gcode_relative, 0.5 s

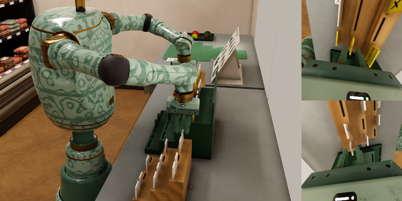R 478 -203 164, -1 0 -100, -100 0 1, 24. L 417 342 136, 1 0 -100, 100 0 1, 24. Base. Camera 610 -1361 778, -19 90 -39, 98 20 -1

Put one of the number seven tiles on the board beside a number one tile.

T1 G91 G1 X0.1 Y-0.3 Z-13.4 A-0.1 B-0.4 C0.5 S23.9
